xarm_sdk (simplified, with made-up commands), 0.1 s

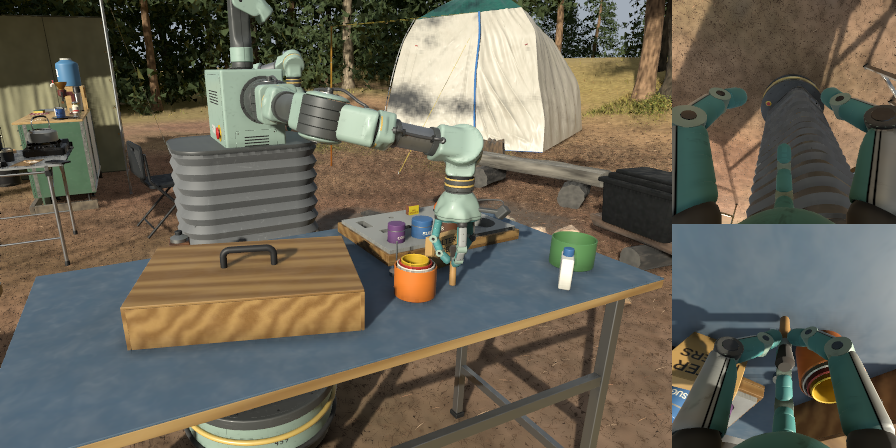R 299 -673 68, 0 0 -100, -99 -16 0, 9, tips 0 -11 146, 11 6 146, -12 7 146. L 303 385 241, 0 1 -100, 96 -28 0, 85, tips 0 51 147, 44 -26 146, -44 -25 147. Base. Camera -294 -1436 462, 37 87 -32, 92 -39 -2
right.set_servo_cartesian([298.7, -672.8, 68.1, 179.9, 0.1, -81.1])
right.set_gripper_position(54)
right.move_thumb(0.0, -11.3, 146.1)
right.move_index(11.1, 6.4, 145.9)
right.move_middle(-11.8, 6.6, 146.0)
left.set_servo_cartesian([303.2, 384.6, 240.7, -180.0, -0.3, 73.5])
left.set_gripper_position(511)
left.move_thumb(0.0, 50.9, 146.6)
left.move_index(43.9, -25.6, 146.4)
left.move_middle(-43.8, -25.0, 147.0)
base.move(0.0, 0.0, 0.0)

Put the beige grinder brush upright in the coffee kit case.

right.set_servo_cartesian([299.5, -673.0, 87.8, 179.9, 0.2, -81.0])
right.set_gripper_position(0)
right.move_thumb(0.0, -1.6, 141.1)
right.move_index(-1.6, -0.8, 138.2)
right.move_middle(0.7, -0.5, 138.9)
left.set_servo_cartesian([303.3, 384.5, 240.8, -180.0, -0.3, 73.5])
left.set_gripper_position(515)
left.move_thumb(0.0, 51.4, 146.6)
left.move_index(44.2, -25.9, 146.4)
left.move_middle(-44.2, -25.1, 147.0)
base.move(0.0, -0.1, 0.0)
